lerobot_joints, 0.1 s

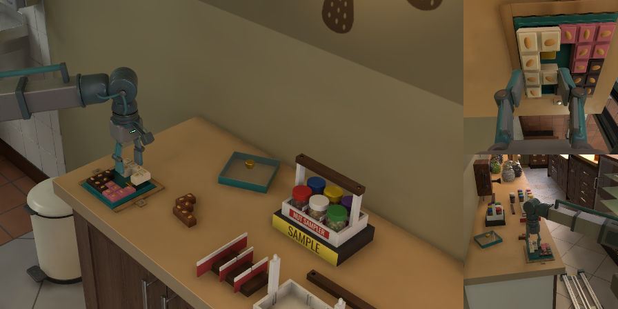R joints -51 97 109 109 0 -97 52, 473 523 60, 0 0 -100, -1 -100 0, 47. Torso joints 599. Base. Camera 1672 -304 1023, -59 60 -54, 70 71 2
{"j1.pos": -51.1, "j2.pos": 96.7, "j3.pos": 109.1, "j4.pos": 109.1, "j5.pos": -0.1, "j6.pos": -96.8, "j7.pos": 51.5, "grip.pos": 48, "t1.pos": 598.6, "forward.pos": 0.0, "left.pos": 0.0, "turn_left.pos": 0.0}

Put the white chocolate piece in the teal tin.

{"j1.pos": -51.1, "j2.pos": 96.4, "j3.pos": 108.3, "j4.pos": 108.3, "j5.pos": -0.1, "j6.pos": -96.5, "j7.pos": 52.0, "grip.pos": 42, "t1.pos": 598.6, "forward.pos": 0.0, "left.pos": 0.0, "turn_left.pos": 0.0}
